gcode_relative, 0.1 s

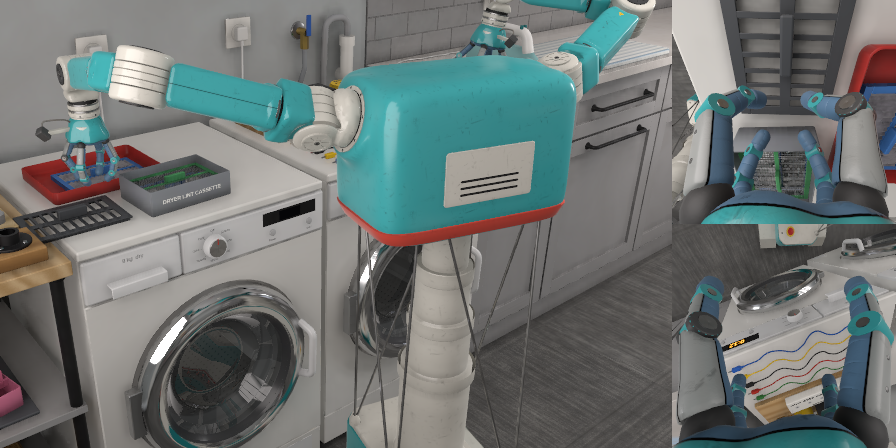R 322 -265 212, 1 20 -98, 73 67 15, 126, tips 0 -72 124, 72 0 123, 0 72 123, -72 0 123. L 339 649 90, -1 -1 -100, 48 87 -1, 46, tips 0 30 123, 30 0 123, 0 -30 124, -30 0 123. Base. Camera -1179 785 674, 82 -37 -43, -41 -91 1

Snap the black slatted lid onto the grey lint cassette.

T2 G91 G1 X-2.9 Y13.6 Z-4.6 A0.0 B0.0 C0.0 S46.2
